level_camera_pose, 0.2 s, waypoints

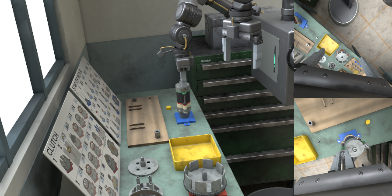R 100 512 1337, 1 100 0, 0 0 100, 12. L 254 330 1013, 0 100 0, 53 0 -85, 110. Base. Camera 1490, -4 39 92, 99 10 0
R525628584501600500500500600012 L563582503500600500553500415110 B500500500

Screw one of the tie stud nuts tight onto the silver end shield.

R525628584500600500553500585008
